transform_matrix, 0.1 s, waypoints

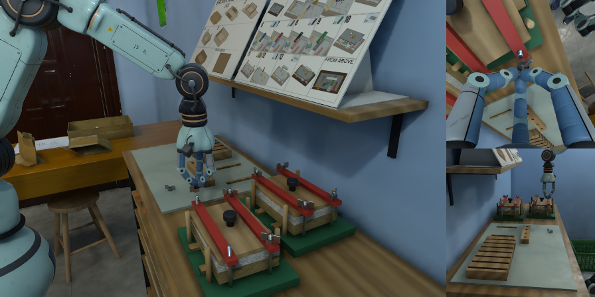R 375 -283 160, -2 2 -100, -17 98 2, 1, tips 0 -12 146, 6 4 145, -5 3 145. Base. Camera -61 -865 513, 63 69 -35, 73 -68 -4
matrix: -0.985 -0.174 -0.015 0.375 -0.174 0.985 0.017 -0.283 0.012 0.020 -1.000 0.160; gripper: 0.001; thumb: 0.000 -0.012 0.146; index: 0.006 0.004 0.145; middle: -0.005 0.003 0.145
base: 0.000 0.000 0.000

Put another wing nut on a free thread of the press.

matrix: -0.984 -0.178 -0.005 0.372 -0.178 0.984 0.006 -0.289 0.003 0.007 -1.000 0.154; gripper: 0.000; thumb: 0.001 0.001 0.140; index: -0.007 -0.004 0.136; middle: 0.007 -0.008 0.136
